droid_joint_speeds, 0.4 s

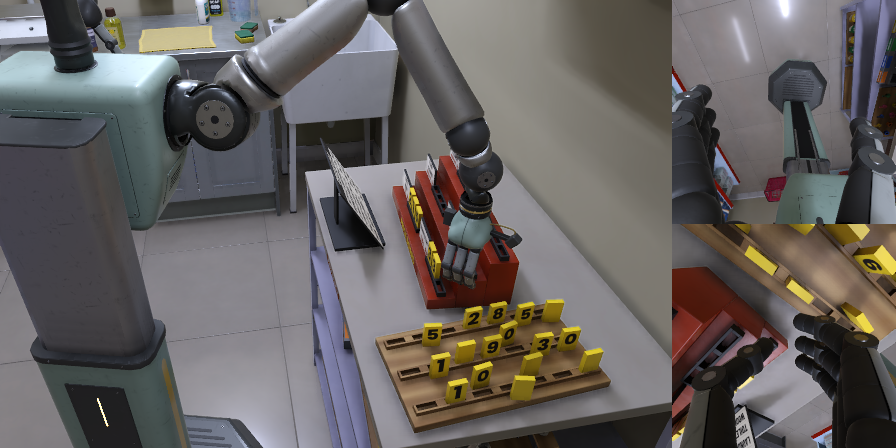R joints -17 134 -88 108 16 25 -53, 75 -694 136, -2 0 -100, -88 48 2, 20, tips 0 -19 145, 23 18 147, 0 18 146, -23 18 147. L joints 156 33 -115 122 -74 53 -97, 382 150 433, 0 0 -100, 0 -100 0, 126, tips 0 76 145, 23 -74 147, 0 -74 147, -23 -74 147. Torso joints 795. Base. Camera -849 -524 890, 82 8 -57, 9 -100 0

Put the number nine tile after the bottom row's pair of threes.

[-0.06, -0.33, -0.49, -0.37, 0.53, 0.04, -1.38, 0.85, 0.000, 0.000, 0.000, 0.000, 0.000, 0.000, 0.000, 0.000, 0.000, 0.000, 0.000, 0.000, 0.00, 0.00, 0.00, 0.00, 0.00, 0.00, 0.00, 0.00, 0.000, 0.000, 0.000, 0.000, 0.000, 0.000, 0.000, 0.000, 0.000, 0.000, 0.000, 0.000, 0.000, 0.000, 0.000, 0.000]
